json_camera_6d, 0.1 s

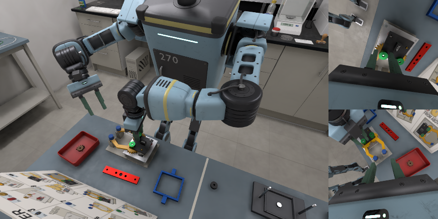R -258 0 660, 40 89 22, -75 45 -48, 42. L -102 99 682, -1 72 70, -24 68 -70, 29. Base. Camera 618, 1 -72 -70
{"right": {"position": [-0.258, 0.000, 0.660], "rotation": [0.526, -0.019, -0.850, -0.753, 0.454, -0.476], "gripper": 0.042}, "left": {"position": [-0.102, 0.099, 0.682], "rotation": [0.970, 0.176, -0.168, -0.244, 0.676, -0.695], "gripper": 0.029}, "base": [0.000, 0.000, 0.000]}

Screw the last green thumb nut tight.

{"right": {"position": [-0.258, -0.001, 0.660], "rotation": [0.526, -0.019, -0.850, -0.753, 0.454, -0.476], "gripper": 0.042}, "left": {"position": [-0.102, 0.099, 0.682], "rotation": [0.990, 0.105, -0.095, -0.141, 0.691, -0.709], "gripper": 0.038}, "base": [0.000, 0.000, 0.000]}
